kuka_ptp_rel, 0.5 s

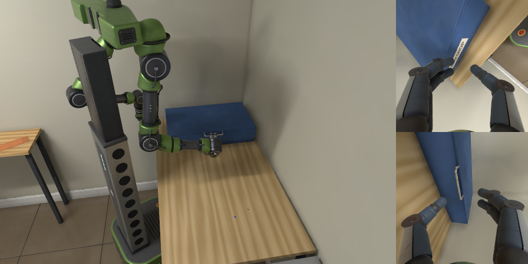R joints 21 -15 93 37 -72 -87, 439 -149 935, 55 80 -24, 13 20 97, 59, tips 0 -39 145, 12 37 147, -12 37 147. L joints -3 -49 128 0 -82 3, 230 218 941, 60 0 -80, -80 1 -60, 30, tips 0 24 145, 12 -23 146, -12 -23 147. Torso joints 797. Base. Camera -366 -1204 1963, 45 68 -59, 83 -56 -1

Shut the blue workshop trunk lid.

R: PTP_REL {A1 -0.21, A2 0.03, A3 -0.23, A4 0.03, A5 0.29, A6 0.04}
R: GRIP(59.8)
L: GRIP(29.8)
